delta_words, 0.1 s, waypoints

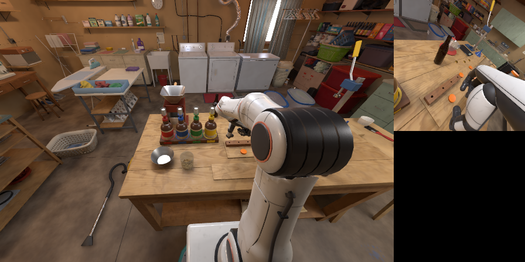R 250 568 601, 1 100 4, 92 -2 40, 30, tips 22 31 156, 23 102 158, 9 62 105, -14 57 94, -30 55 85. Base. Camera 748, 0 66 75, 100 0 0

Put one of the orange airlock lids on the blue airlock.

R right 43 down 29 tipaway 1 ccw 2 tipright 1 close 1t500500500i500500500m500500499r500500500l500501500 B500500500
